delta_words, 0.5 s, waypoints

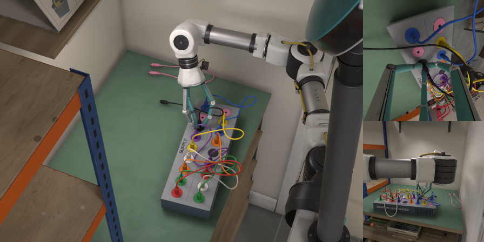R 45 1408 1076, 15 90 -42, 41 -44 -80, 8, tips 0 -9 197, 9 8 198, -7 7 197. Base. Camera 1486, -1 79 61, 100 1 0

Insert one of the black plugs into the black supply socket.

R right 1 tipaway 3 tipleft 1 close 8t500500500i500501500m500500500 B500501500
